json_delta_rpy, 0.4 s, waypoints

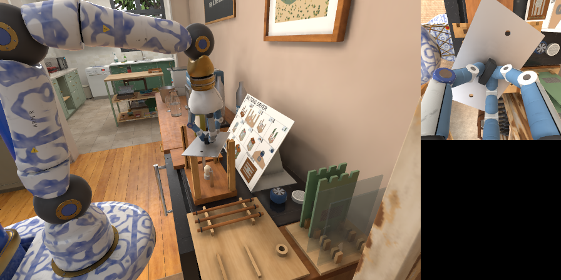R 433 65 280, 8 12 -99, 85 -52 1, 6, tips 0 -18 146, 6 5 144, -5 5 145. Base. Camera 303 -470 539, 21 87 -44, 96 -27 -6

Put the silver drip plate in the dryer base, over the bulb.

{"arm": {"position": {"x": 18.4, "y": 121.4, "z": -0.7}, "rotation": {"roll": 1.2, "pitch": -0.2, "yaw": 24.1}, "grip": 0.00, "thumb": {"thumb_x": 0.0, "thumb_y": 15.1, "thumb_z": -7.9}, "index": {"index_x": -14.8, "index_y": -10.0, "index_z": -10.9}, "middle": {"middle_x": 15.8, "middle_y": -11.0, "middle_z": -11.9}}, "base": {"forward": 0.0, "left": -0.1, "turn_left": 0.0}}
